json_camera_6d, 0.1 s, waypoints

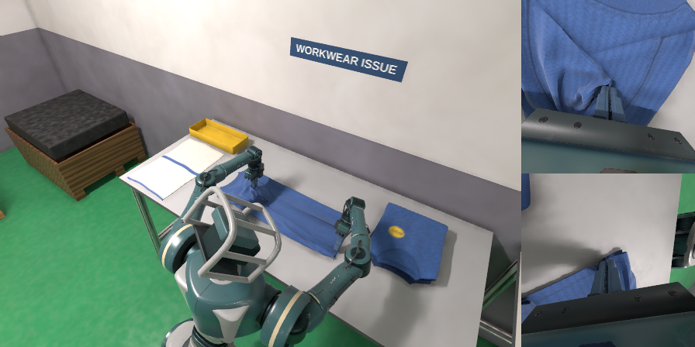R 332 323 1303, -32 91 25, -49 6 -87, 3. L -32 60 1587, -1 76 65, 57 -53 63, 2. Base. Camera 1923, 0 -75 -66
{"right": {"position": [0.332, 0.323, 1.303], "rotation": [0.812, 0.398, -0.427, -0.490, 0.065, -0.870], "gripper": 0.003}, "left": {"position": [-0.032, 0.060, 1.587], "rotation": [-0.818, -0.382, 0.430, 0.575, -0.527, 0.626], "gripper": 0.002}, "base": [0.000, 0.000, 0.000]}

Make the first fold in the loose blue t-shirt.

{"right": {"position": [0.334, 0.323, 1.304], "rotation": [0.812, 0.395, -0.429, -0.495, 0.079, -0.865], "gripper": 0.000}, "left": {"position": [-0.031, 0.058, 1.589], "rotation": [-0.818, -0.382, 0.431, 0.576, -0.532, 0.621], "gripper": 0.000}, "base": [0.000, 0.000, 0.000]}
